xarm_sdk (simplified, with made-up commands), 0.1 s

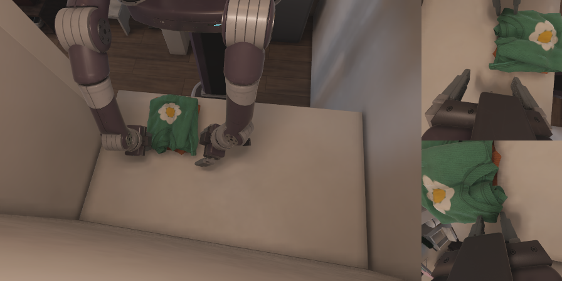R 454 -160 75, -30 -2 -95, 95 5 -30, 37. L 467 47 104, 1 -53 -85, -100 0 -1, 94. Base. Camera 715 188 916, -32 -14 -94, -14 99 -9
right.set_servo_cartesian([454.2, -160.3, 74.7, -162.4, 0.0, 92.8])
right.set_gripper_position(338)
left.set_servo_cartesian([467.3, 47.2, 104.3, -179.1, -31.9, -90.8])
left.set_gripper_position(848)
base.move(0.0, 0.0, 0.0)

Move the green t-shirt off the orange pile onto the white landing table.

right.set_servo_cartesian([452.3, -159.8, 74.1, -162.2, -0.2, 92.7])
right.set_gripper_position(320)
left.set_servo_cartesian([467.4, 47.2, 104.2, -179.1, -31.9, -90.7])
base.move(-0.1, 0.2, 0.0)
